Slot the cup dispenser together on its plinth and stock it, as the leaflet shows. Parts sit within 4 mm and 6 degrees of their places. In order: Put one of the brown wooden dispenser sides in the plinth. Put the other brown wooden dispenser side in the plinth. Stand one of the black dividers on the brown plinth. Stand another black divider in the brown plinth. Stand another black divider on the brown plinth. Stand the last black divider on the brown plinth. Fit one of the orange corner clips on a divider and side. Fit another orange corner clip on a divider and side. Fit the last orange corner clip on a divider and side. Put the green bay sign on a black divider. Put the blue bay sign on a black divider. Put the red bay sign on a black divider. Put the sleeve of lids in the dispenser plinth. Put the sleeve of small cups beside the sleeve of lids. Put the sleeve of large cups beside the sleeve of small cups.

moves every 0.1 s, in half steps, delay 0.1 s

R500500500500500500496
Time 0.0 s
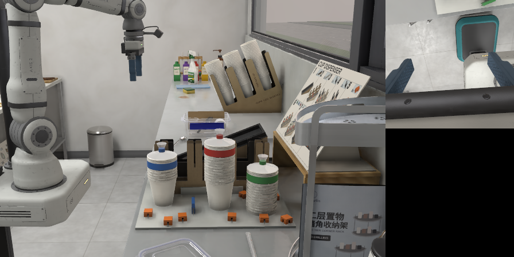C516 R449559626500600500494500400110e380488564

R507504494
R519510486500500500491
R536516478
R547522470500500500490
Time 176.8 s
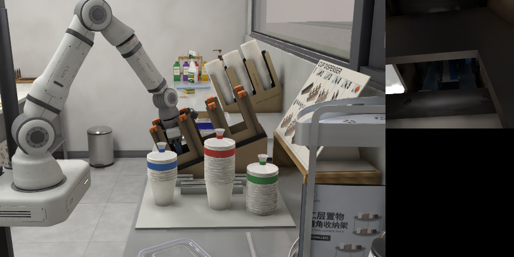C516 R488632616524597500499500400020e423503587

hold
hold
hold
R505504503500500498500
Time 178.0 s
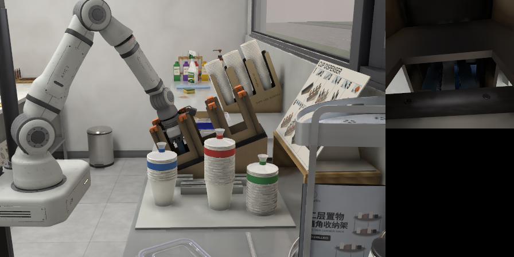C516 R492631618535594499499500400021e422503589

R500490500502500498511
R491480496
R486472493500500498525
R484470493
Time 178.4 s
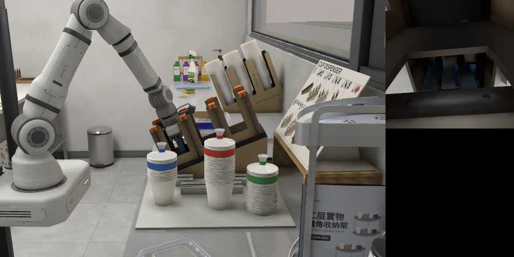C516 R491628618537593500500500400020e420502588

R484470493500500500532
R488474492
R493482495
R495492497
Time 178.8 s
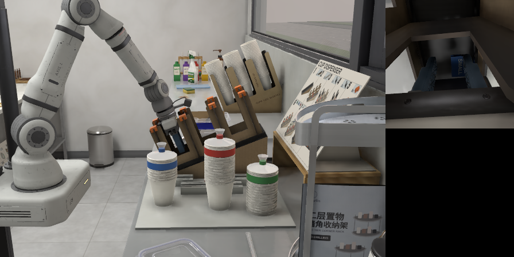C516 R489622616537593500500500400043e415498585

hold
R500498500
hold
R500502500
R500510498499500504500
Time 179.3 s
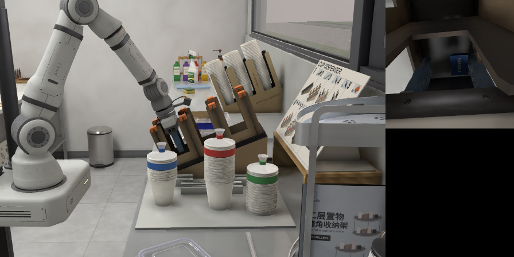C516 R488622616537593500500500400052e414498584

R500518498500500508500
R499528496500500510500
R499534496501500512500
R499532496501500512500
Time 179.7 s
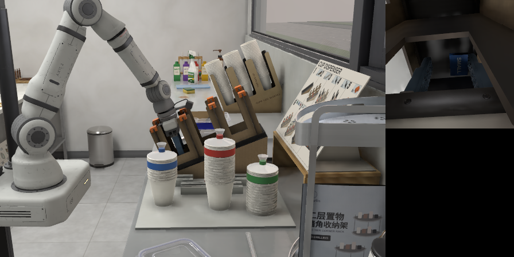C516 R488625616532595500499500400052e417499585

R502526498500500508500
R504516499
R504512499
R504510499
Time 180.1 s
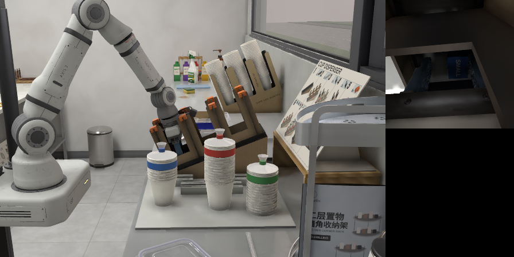C516 R489631615527596500499500400052e422502587

R504510499
hold
hold
hold
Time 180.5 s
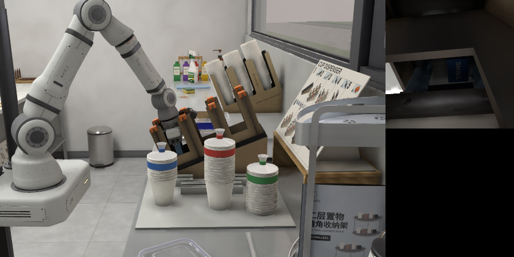C516 R489632615527596499499500400052e423503587

hold
hold
R503504503502498498500
R505504505501498496500
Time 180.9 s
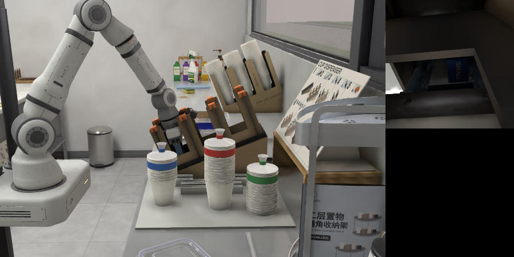C516 R489632615527596499499499400052e423503588

R510502508501500494500
R513502512502500491500
R513502512502498491500
R513500514502498491500
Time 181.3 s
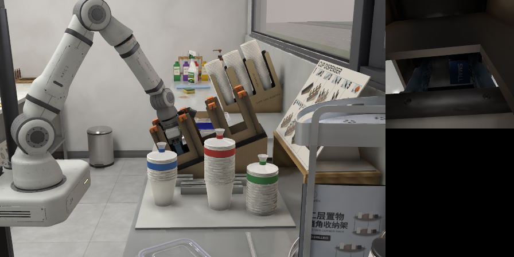C516 R490632616532595499499499400053e422503588

R513500512502498491500
R510500510503500493500
R508494507
R498486500502498498500
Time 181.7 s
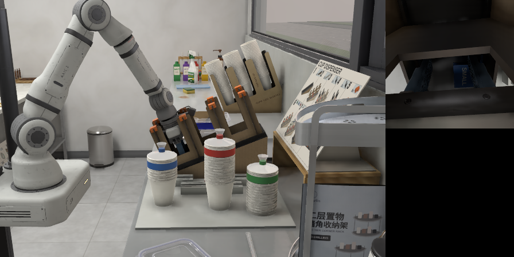C516 R492631618536593499499499400053e422503589

R489474494
R484464491
R484466491
R488472492
